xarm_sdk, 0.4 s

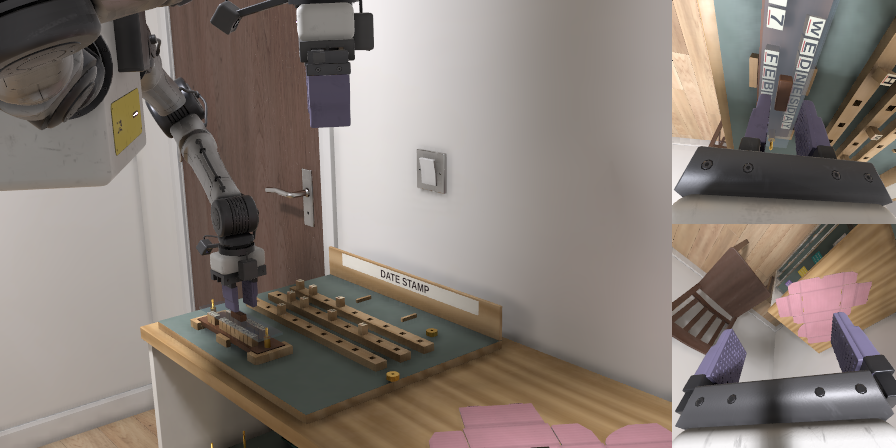R 364 -367 1400, 0 0 -100, 0 100 0, 94. L 206 338 940, 0 1 -100, 83 56 1, 29. Base. Camera 332 -1241 1513, 4 96 -26, 100 -5 -4
right.set_servo_cartesian([364.4, -366.7, 1400.2, 180.0, 0.0, 180.0])
right.set_gripper_position(850)
left.set_servo_cartesian([205.5, 337.5, 939.7, 179.6, -0.1, 123.7])
left.set_gripper_position(265)
base.move(0.0, 0.0, 0.0)

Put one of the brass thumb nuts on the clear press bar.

right.set_servo_cartesian([364.6, -367.2, 1400.5, 180.0, 0.0, 180.0])
left.set_servo_cartesian([274.5, 281.2, 945.7, 179.9, -0.1, 125.1])
base.move(0.0, -0.1, 0.0)
